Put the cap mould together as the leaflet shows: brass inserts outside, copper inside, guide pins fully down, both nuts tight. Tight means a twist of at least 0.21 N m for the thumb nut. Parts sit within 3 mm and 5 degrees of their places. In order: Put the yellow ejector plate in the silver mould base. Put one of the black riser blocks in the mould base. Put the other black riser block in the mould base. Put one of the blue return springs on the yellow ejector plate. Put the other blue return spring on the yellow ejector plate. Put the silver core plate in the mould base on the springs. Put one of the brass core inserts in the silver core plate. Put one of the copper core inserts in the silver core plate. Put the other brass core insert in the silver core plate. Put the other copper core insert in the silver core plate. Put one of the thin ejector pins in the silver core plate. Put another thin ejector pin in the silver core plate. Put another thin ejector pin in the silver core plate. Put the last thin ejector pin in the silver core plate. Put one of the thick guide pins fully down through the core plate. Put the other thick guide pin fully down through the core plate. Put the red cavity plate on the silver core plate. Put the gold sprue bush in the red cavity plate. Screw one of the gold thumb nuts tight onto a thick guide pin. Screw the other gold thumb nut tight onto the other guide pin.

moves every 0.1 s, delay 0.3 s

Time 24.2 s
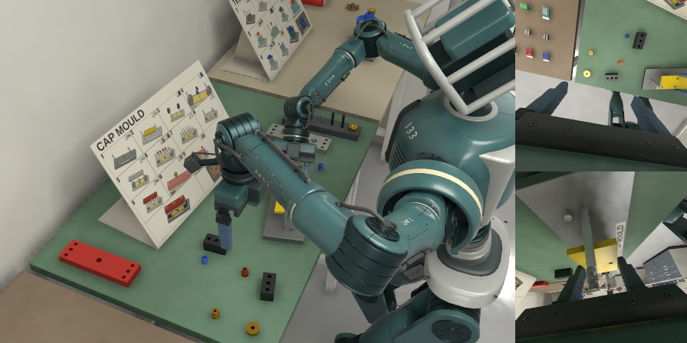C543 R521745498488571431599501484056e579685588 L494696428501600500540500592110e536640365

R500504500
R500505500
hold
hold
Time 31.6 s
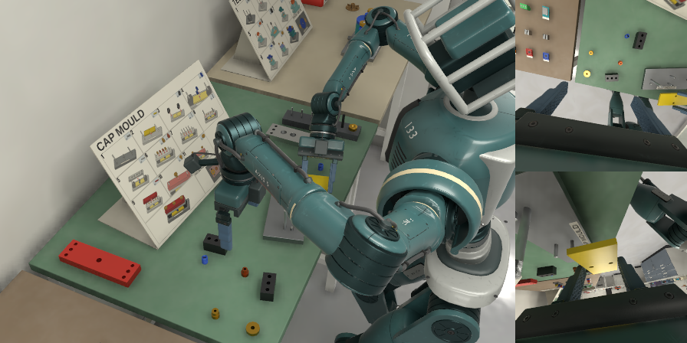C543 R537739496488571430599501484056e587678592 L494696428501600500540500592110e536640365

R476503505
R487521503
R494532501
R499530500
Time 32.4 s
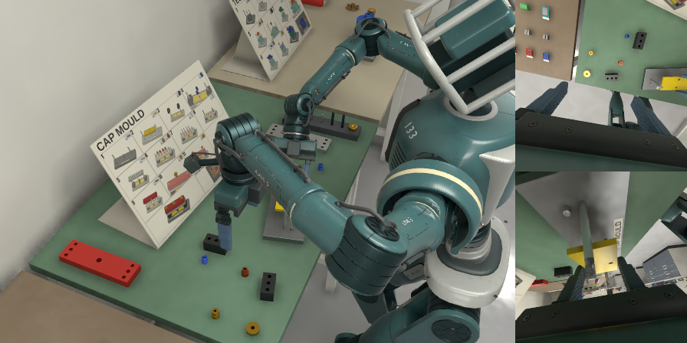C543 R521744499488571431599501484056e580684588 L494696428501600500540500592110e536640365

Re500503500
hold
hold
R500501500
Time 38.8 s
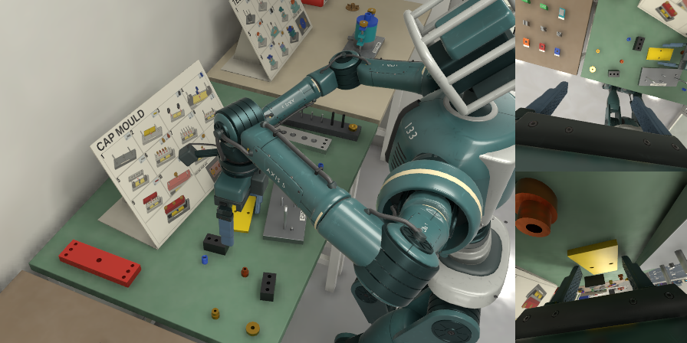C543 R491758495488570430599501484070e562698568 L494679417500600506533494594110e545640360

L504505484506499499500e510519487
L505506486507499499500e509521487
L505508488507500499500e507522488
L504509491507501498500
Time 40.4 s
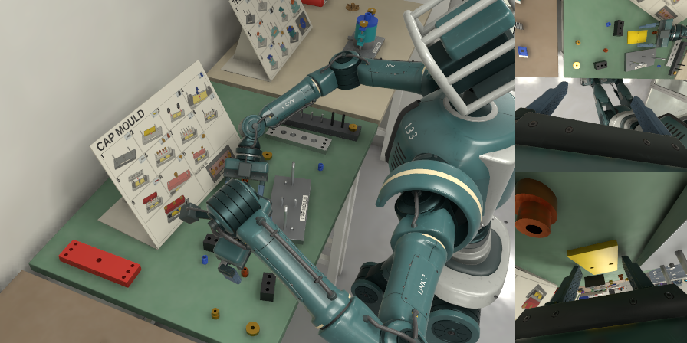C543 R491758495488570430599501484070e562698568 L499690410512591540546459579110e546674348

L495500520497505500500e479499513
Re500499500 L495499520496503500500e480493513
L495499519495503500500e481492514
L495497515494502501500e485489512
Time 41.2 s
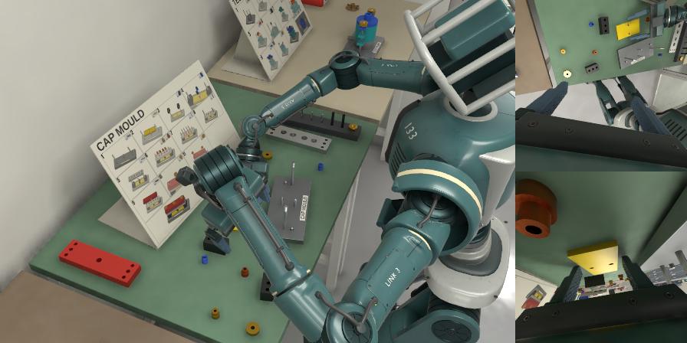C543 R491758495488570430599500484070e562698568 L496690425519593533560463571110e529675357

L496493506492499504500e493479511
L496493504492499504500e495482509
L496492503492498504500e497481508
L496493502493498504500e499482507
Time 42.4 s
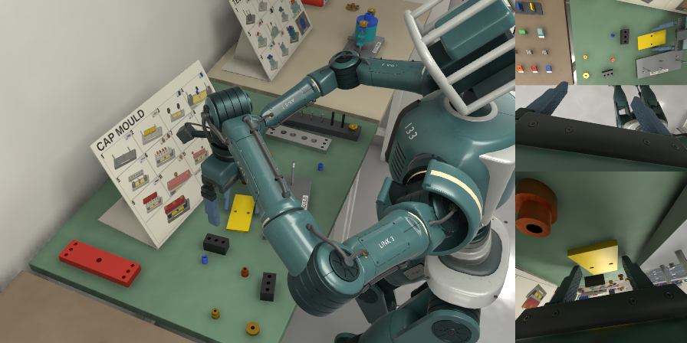C543 R491758495488570430599501484070e562697568 L491682430503600505558495581110e524654367

L499498499499499501500
hold
L500500500
hold
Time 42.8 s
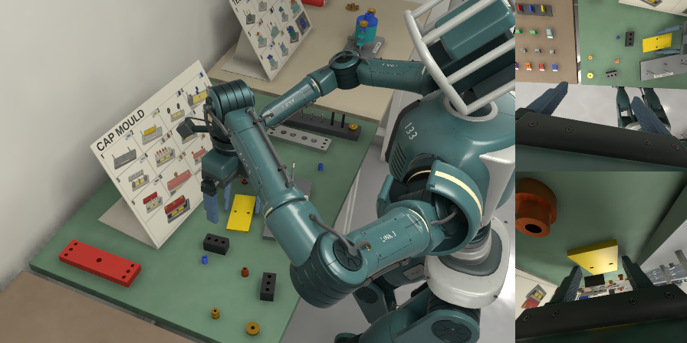C543 R491758495488570430599501484070e562697568 L490681429500600500556499583110e525651368

hold
R502487503
R506475507501500500500
R511470516503500500500
R517475523506500499500
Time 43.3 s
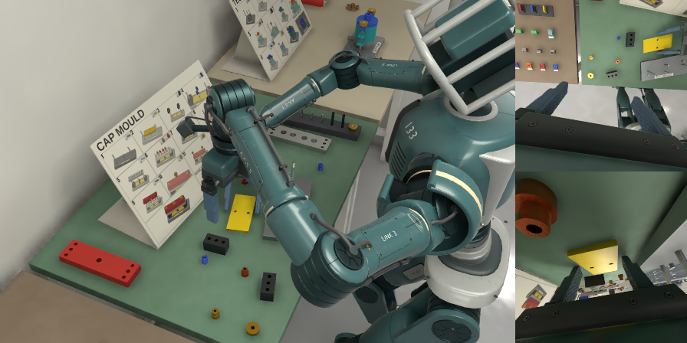C543 R492757495488570430599500484070e562697568 L490681429500600500556500583110e525651368

R522474530508500498500
R525473534508499498500
R527471538508499498500
R528472538508500498500
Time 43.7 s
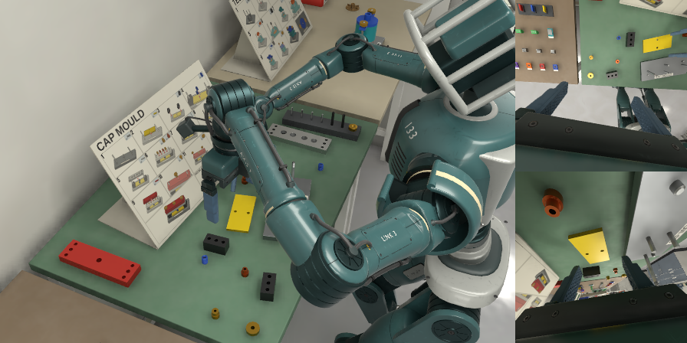C543 R497746502488574434599501484070e566689575 L490681429500600500556500583110e525651368

R528472538508500499500e531473522
R529473538508499499500e533475520
R529474539509499498500e531478516
R529475540511500497500e532479514
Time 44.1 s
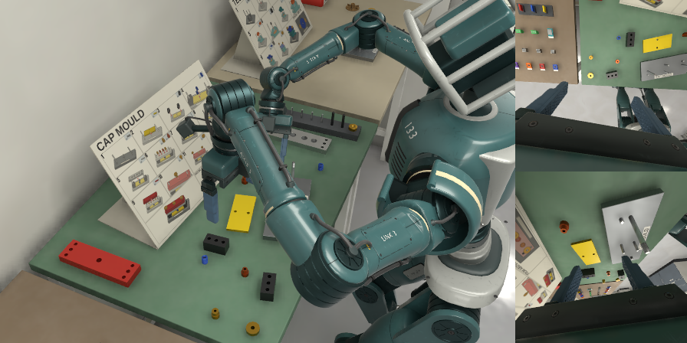C543 R508734518490582444599501484070e576677586 L490681429500600500556500583110e525651368

R530475541511500497500e533479512
R530476540510500498500
R529475540510499498500
R529475541510499498500
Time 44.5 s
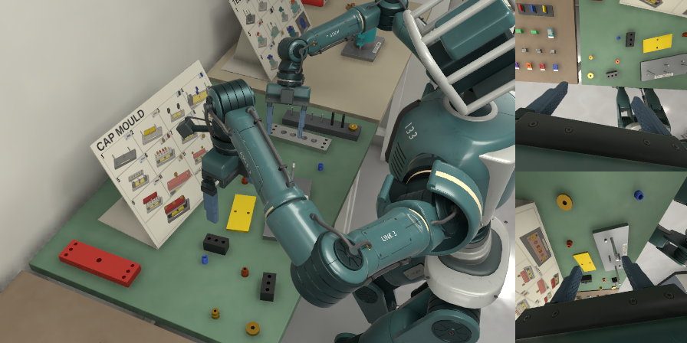C543 R520723534492589456599501484070e590667593 L490681429500600500556500583110e525651368

R529475541509499497500
R529475541509500497500
R529475541510500498500
R529475541510500498500e530495502
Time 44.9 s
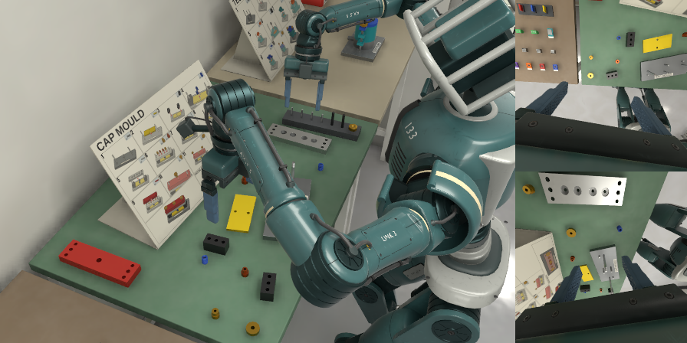C543 R533713551494595468599501484070e604662597 L490681429500600500556500583110e525651368

R529474541510500498500e528496501
R529474541509499498500e526500501
R529474541509499498500e523500500
R529474541510500498500
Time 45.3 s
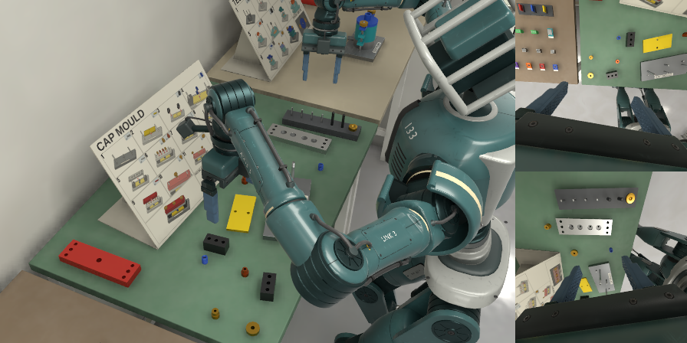C543 R545703568496598481599501484070e618661599 L490681429500600500556500583110e525651368

R527475539510500498500
R524479534508500498500
R515487521505500498500
R505495509
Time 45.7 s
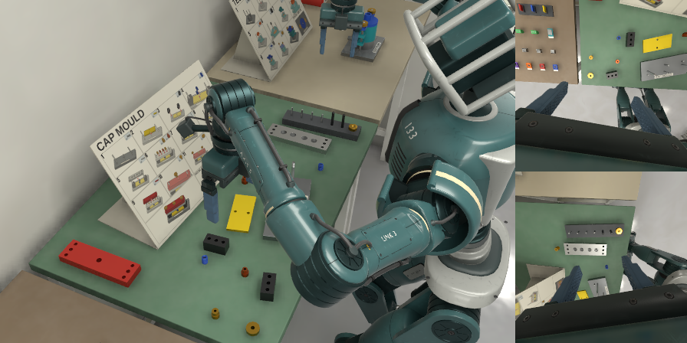C543 R557692584498600494599501484070e628661599 L490681429500600500556500583110e525651368

R500499502
hold
L500502502500501500466
L500514513500507500500
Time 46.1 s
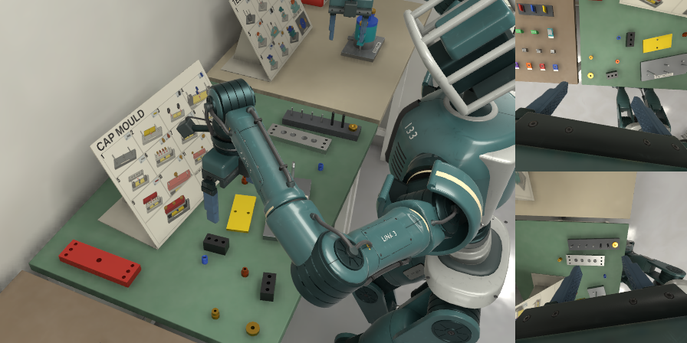C543 R563687591500600500599500484070e632662598 L490681429500600500556500583110e525651368

L500527525500513500500
L500536534500516500500
L501539537500517500500
L501540537500518500500e483499522
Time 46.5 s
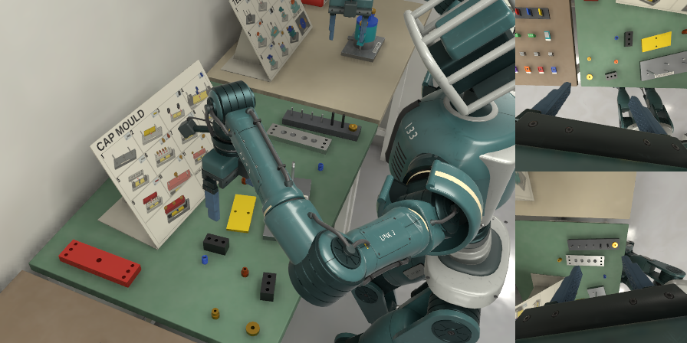C543 R563687591500600500599500484070e632662598 L490684432500600500561500579096e524651368

L501540537500518500500e483499524
L501540537500518500500e482502526
L501539537501518500500e481505528
L500539537501519500500
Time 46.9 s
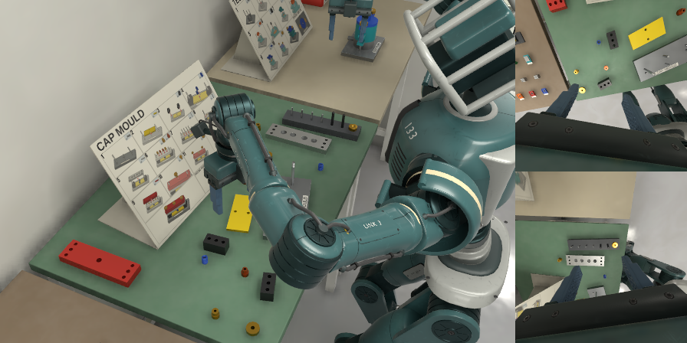C543 R563687591500600500599500484070e632662598 L491700447500600500578500562076e518652376

L500539537501518500500
L500540537501518500500
L501539537501518500500
L501539536500518500500e486513538
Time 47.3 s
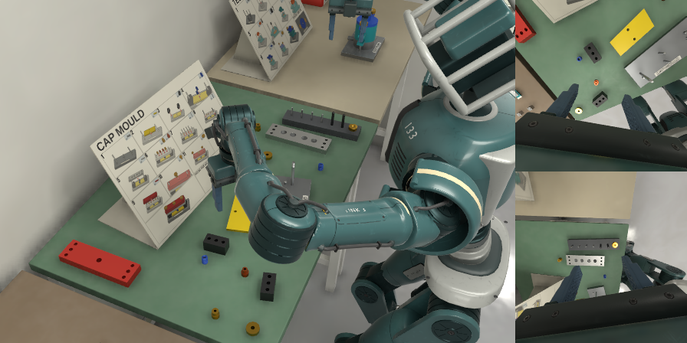C543 R563687591500600500599500484070e632662598 L492717462500600500592499540076e510653388

L501539536500518500500e488515539
L500539536501517500500e490518539
L501539536501517500500
L500537535501517500500
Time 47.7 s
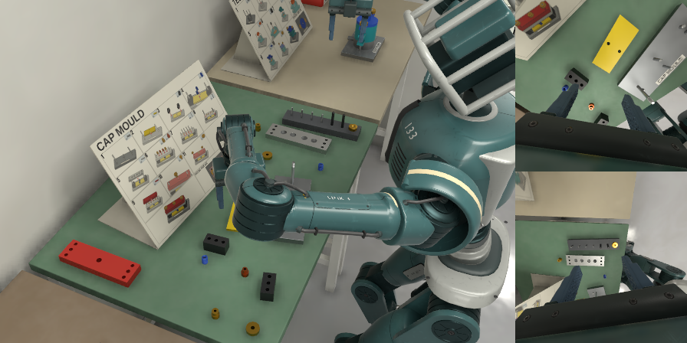C543 R563687591500600500599500484070e632662598 L492733478501600500599499515076e503659404

L501532531500515500500
L500519519500509501500
L500507507
L499500500
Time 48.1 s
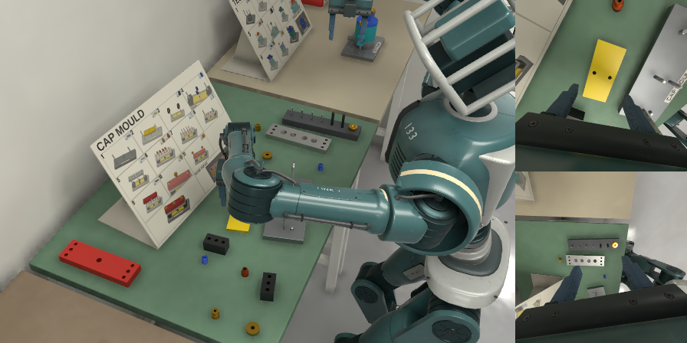C543 R563687591500600500599500484070e632662598 L493749492502600500600498490076e499667420

L500500499501500500500
hold
hold
L499509500
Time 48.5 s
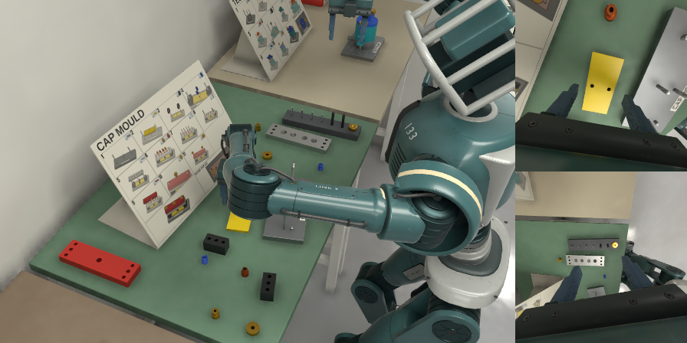C543 R563687591500600500599500484070e632662598 L493752495501600500599499485076e499671425

L499517500
L499521500
L499517500
L500511500
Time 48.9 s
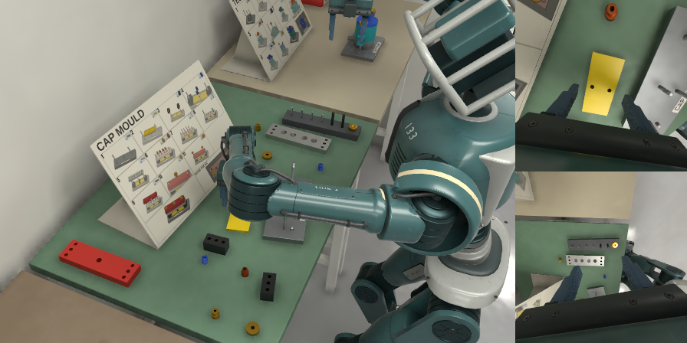C543 R563687591500600500599500484070e632662598 L493755495501600501599499485076e499672425

hold
hold
L500500500500500500460
L500500500500500500460
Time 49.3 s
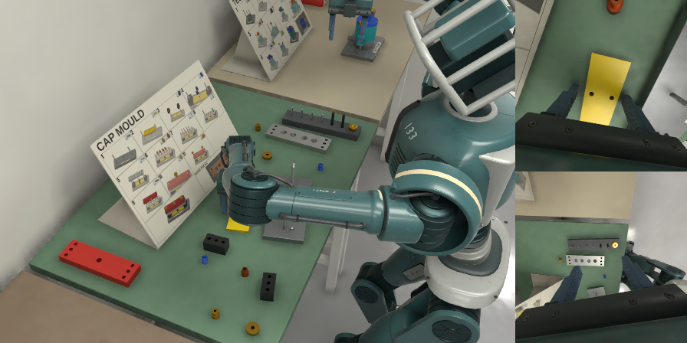C543 R563687591500600500599500484070e632662598 L493761495501600501599499485076e499676426

L500500500500500500460
L500500500500500500460
L500500500500500500460
L500500500500500500490
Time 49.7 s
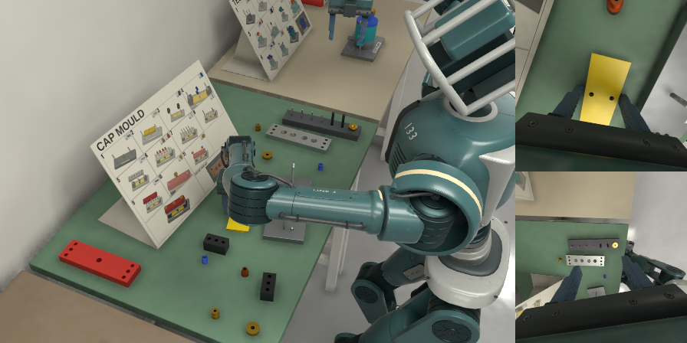C543 R563687591500600500599500484070e632662598 L493761495501600501599499485060e499676426

L500500500500500500490
L500500500500500500490
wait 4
L505490500e501489500
L510480501e501484499
L519468503
L526461503
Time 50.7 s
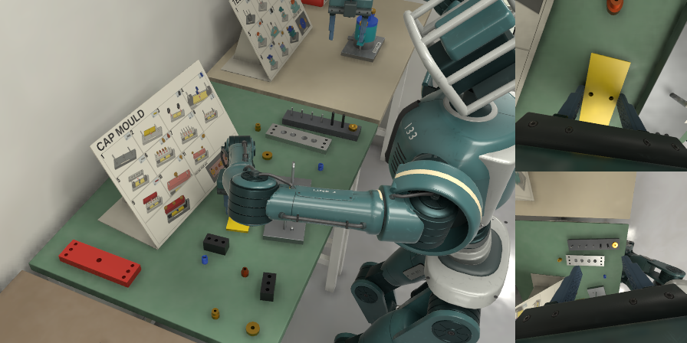C543 R563687591500600500599500484070e632662598 L493761495501600501599499485055e499676426

L531458503
L531458504e505474500
L531463503e505477502
L530471503e505480504
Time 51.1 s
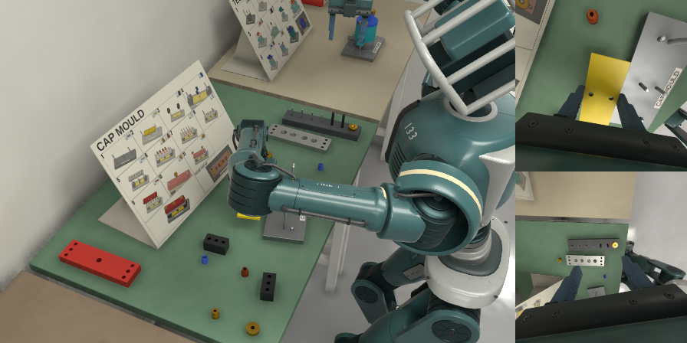C543 R563687591500600500599500484070e632662598 L501747496501600501599499485055e500668425

L529485503
L527500503
L522517503
L515529502
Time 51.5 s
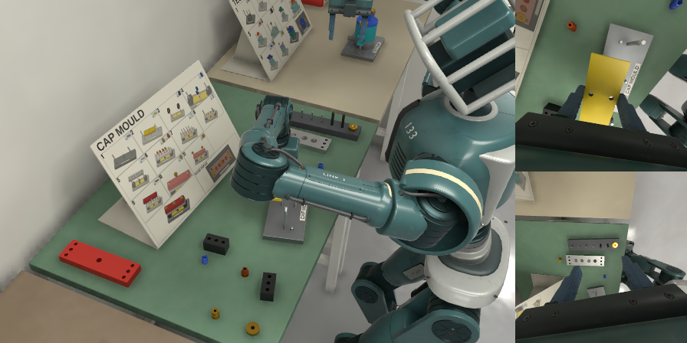C543 R563687591500600500599500484070e632662598 L514733497501600501599499485055e502659425

L509532501
L505526500
L503515500
hold
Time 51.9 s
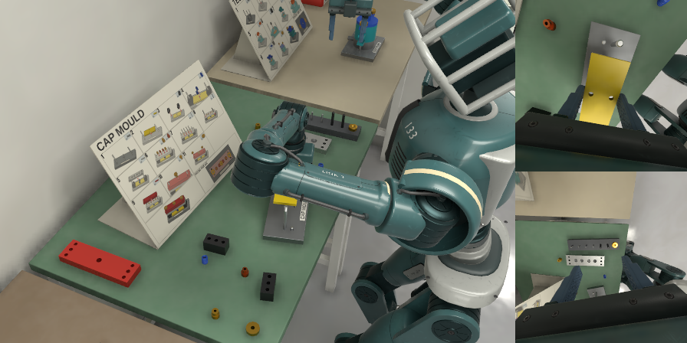C543 R563687591500600500599500484070e632662598 L522741498502600500599499485055e502660430

hold
hold
L499503500
L499507501e501499504
L500509501e501500505
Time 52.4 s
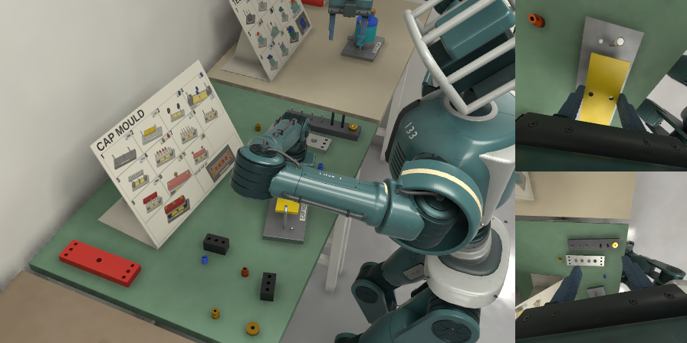C543 R563687591500600500599500484070e632662598 L523747498502600501599499485055e501664431

L500506500e500502502
hold
L500502500
L500500500
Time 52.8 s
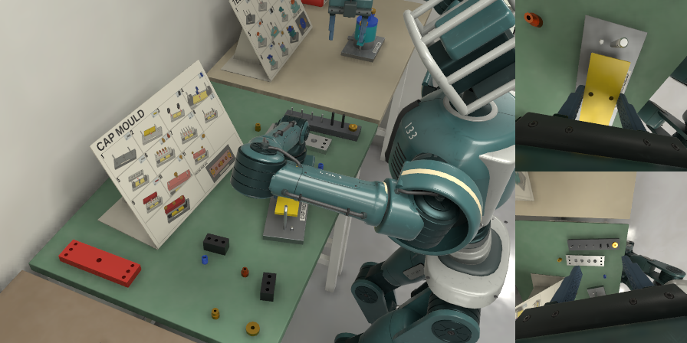C543 R563687591500600500599500484070e632662598 L523749498502600500599499485055e501664432

hold
hold
hold
L500506500
L500512500
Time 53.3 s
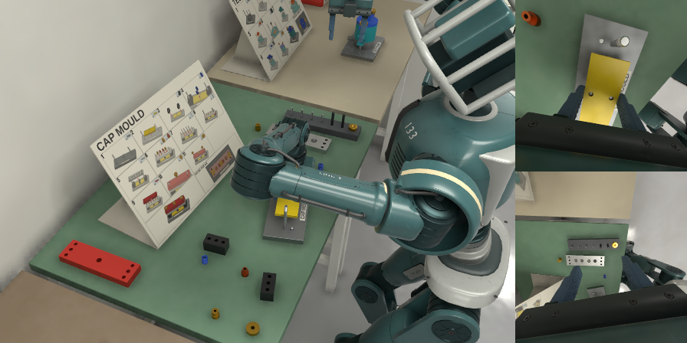C543 R563687591500600500599500484070e632662598 L523750498502600501599498485055e501665432

L500513500
L500509500
L500507500
L500506500
hold
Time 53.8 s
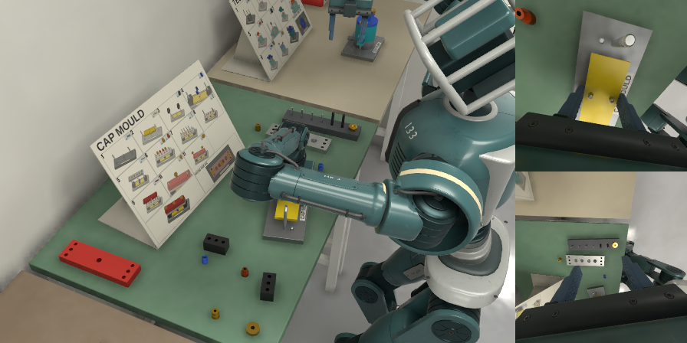C543 R563687591500600500599500484070e632662598 L523754498502600501599498485055e501668433

hold
hold
hold
L500501500500500500512
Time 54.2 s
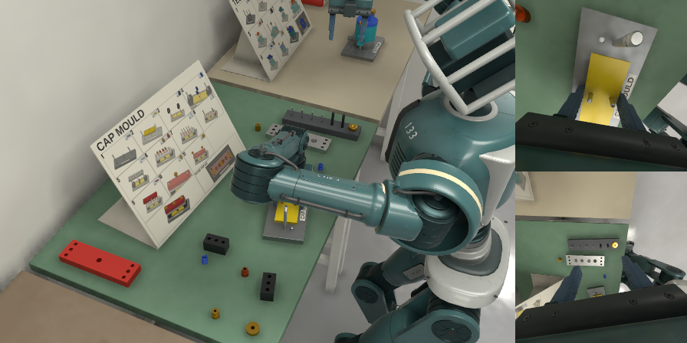C543 R563687591500600500599500484070e632662598 L523756498502600501599499485055e501669434

hold
hold
hold
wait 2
L500487499
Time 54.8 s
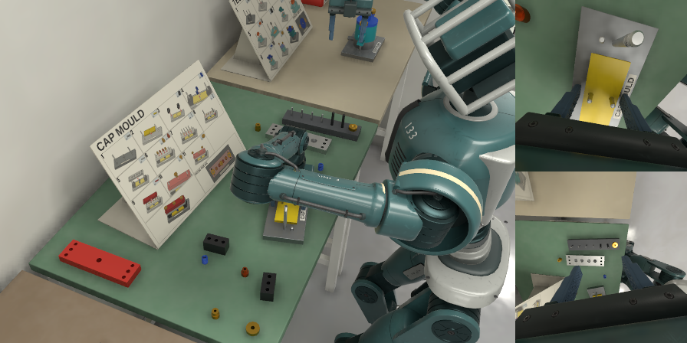C543 R563687591500600500599500484070e632662598 L523756498502600500599499485067e501669434

L499476497500500500482
L497473489
L495480478e500484475
L491489463
L489497451
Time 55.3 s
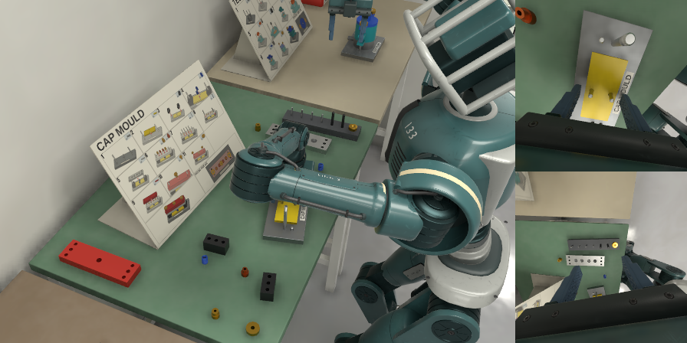C543 R563687591500600500599500484070e632662598 L523752498501600501599499485067e501667432

L487501444
L487502442499499501500e508499439
L487502442e514500440
L488501443e519503439
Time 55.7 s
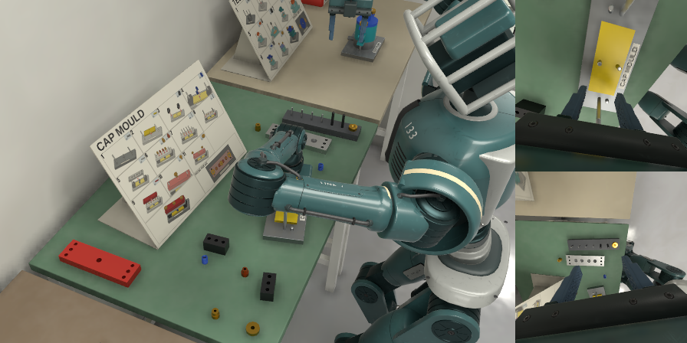C543 R563687592500600500599500484070e632662598 L520746484502600501599499485049e500662417

L488501443
L487501444e530518438
L489502448
L490502454499499500500
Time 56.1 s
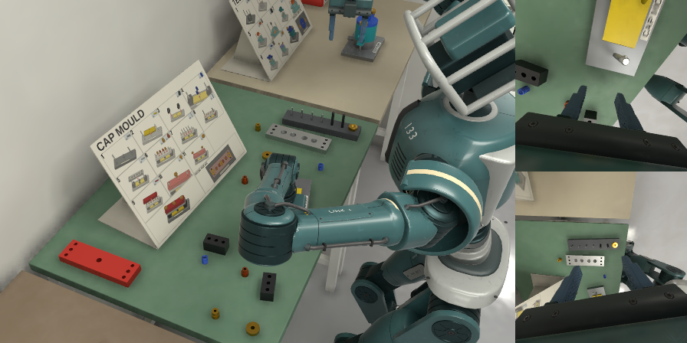C543 R563687591500600500599500484070e632662598 L514747460501600501599499486049e506663391

L494501472
hold
hold
hold
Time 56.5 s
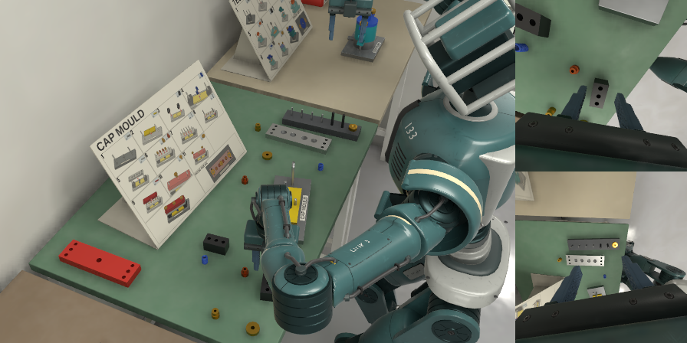C543 R563687591500600500599500484070e632662598 L510747439501600502599499486049e519670367

L500511500
L500522500
L500526500e495513504
L500523501e496515503
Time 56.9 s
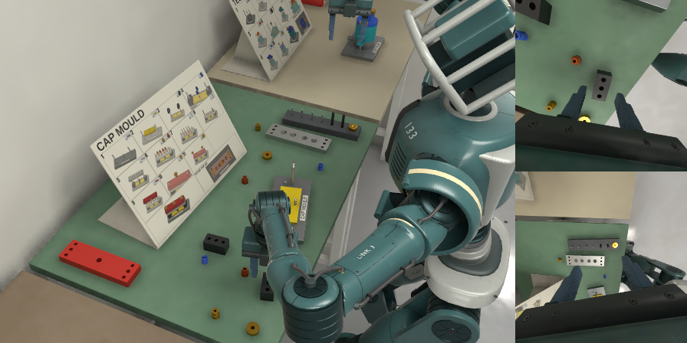C543 R563687592500600500599500484070e632662598 L509747437501600501599499486049e521671365

L500514500
hold
hold
L500500500500500499460
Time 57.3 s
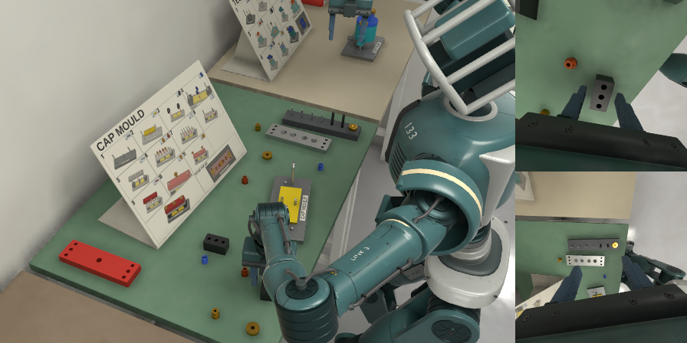C543 R563687591500600500599500484070e632662598 L509756437501600501599499486049e519676367

L500500500500500499460
L500500500500500500460
L500500500500500500462
hold
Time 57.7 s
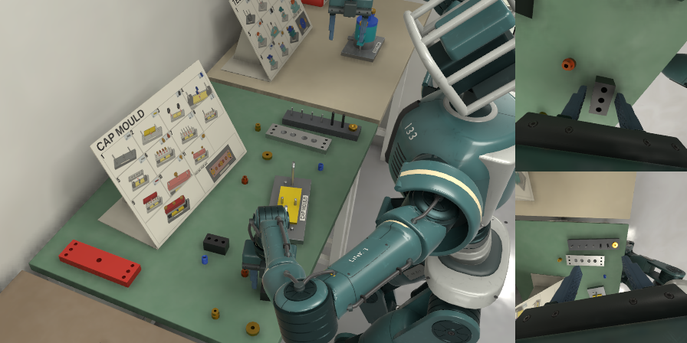C543 R563687591500600500599500484070e632662598 L509758437501600501599499486046e518676367

hold
hold
hold
L501494505500497500500
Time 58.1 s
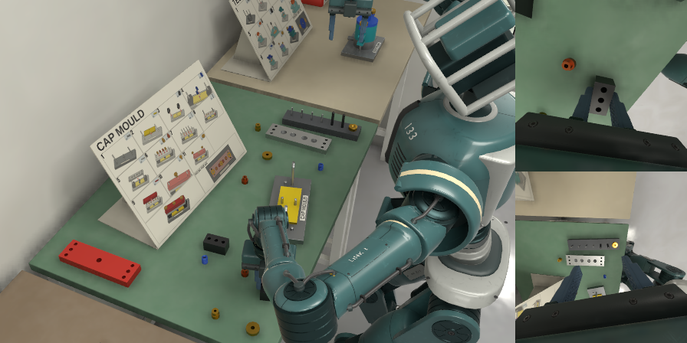C543 R563687591500600500599500484070e632662598 L509758437502600501599499486029e518676367

L502486511500494500500
L504478522500489500500
L506473532500483500500
L508469540500479500500
L509467543500477500500
L509467543500477500500
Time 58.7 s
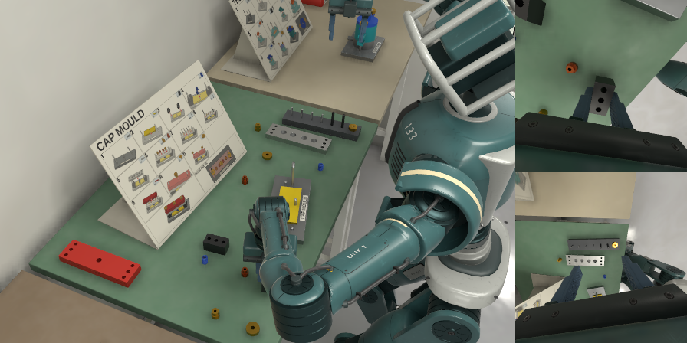C543 R563687591500600500599500484070e632662598 L510753441501600501600499495029e516674370

L509468544500476500500e483478543
L509471547500475500500e485478547
L510476549500474500500e488480551
L511485551501473500500e491485553
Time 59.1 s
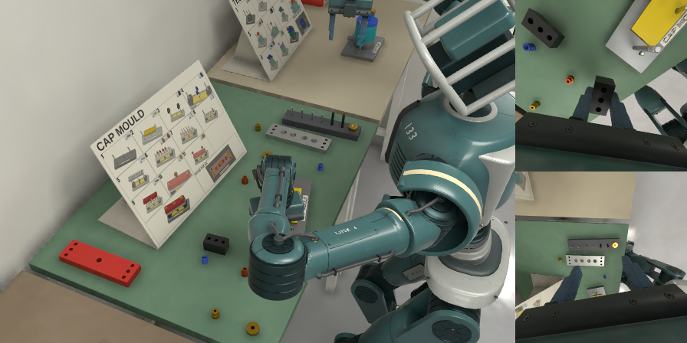C543 R563687591500600500599500484070e632662598 L513740458501600500596499526029e507668385

L511492553501471500500e493491554
L511497553501470500500e497494555
L511499553501470500500e501495555
L511499554501471500500e505496554
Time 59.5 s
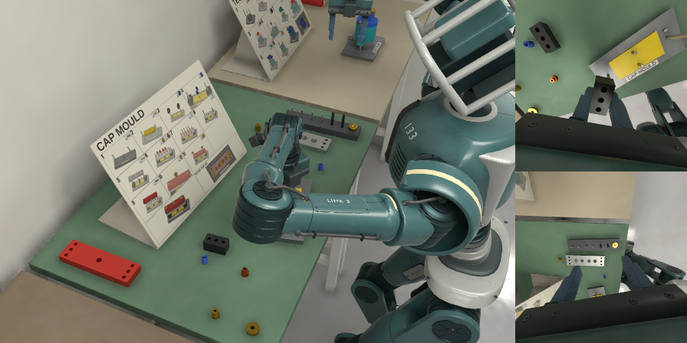C543 R563687591500600500599500484070e632662598 L518730478501600499580499560029e502660406

L510498553501472500500e508498551
L509499547500474500500e510500545
L508500540500477500500e511500538
L505503527501484500500e508502525
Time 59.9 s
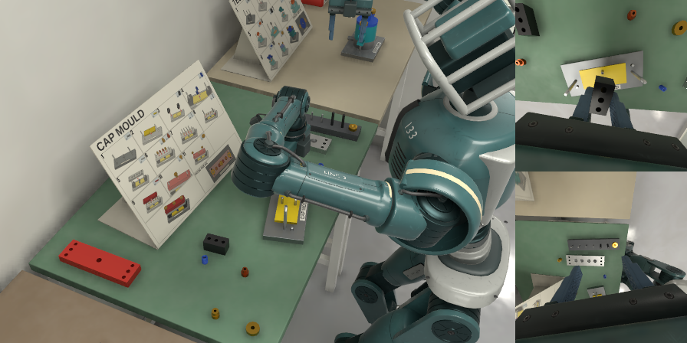C543 R563687591500600500599500484070e632662598 L522729500502600499548500588029e502657430

L502506515501492500500e504503514
L500505505
hold
hold
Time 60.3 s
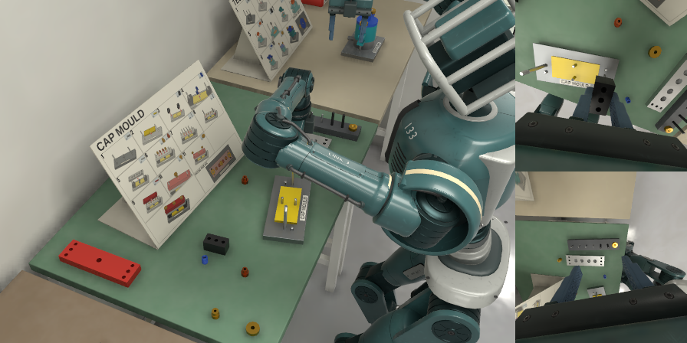C543 R563687592500600500599500484070e632662598 L526729517502600499518500598029e507658446

hold
L500504499500499500500
L500508499
L500509500
L500507500
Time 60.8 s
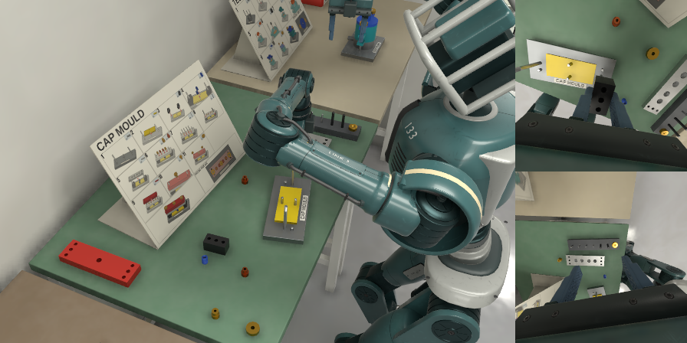C543 R563687591500600500599500484070e632662598 L526731518502600500516500599029e507658447

hold
hold
hold
L500509500
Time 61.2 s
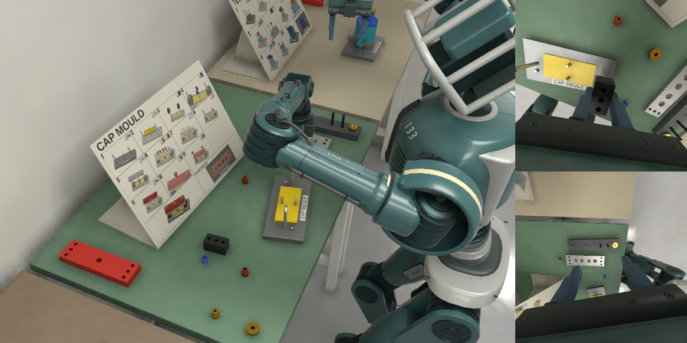C543 R563687591500600500599500484070e632662598 L526734518502600500515500599029e507660448

L500518500
L500524500
L500523500
L500523500
